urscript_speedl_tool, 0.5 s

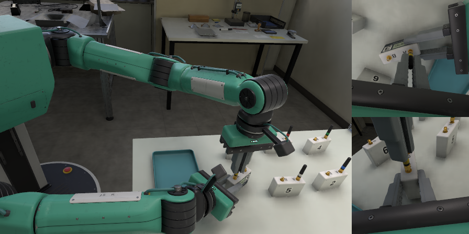R 178 476 390, 71 33 62, 66 0 -75, 25. L 183 420 396, 0 100 0, -97 -1 -22, 7. Camera 517, 4 57 82, 100 -7 0

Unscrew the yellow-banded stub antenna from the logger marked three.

speedl(in_tool([0.000, 0.000, 0.000, 0.00, 0.00, 0.00]), a=5) # right
rq_move(254) # right
speedl(in_tool([0.001, 0.001, -0.004, 0.01, -0.01, 1.28]), a=5) # left
rq_move(212) # left
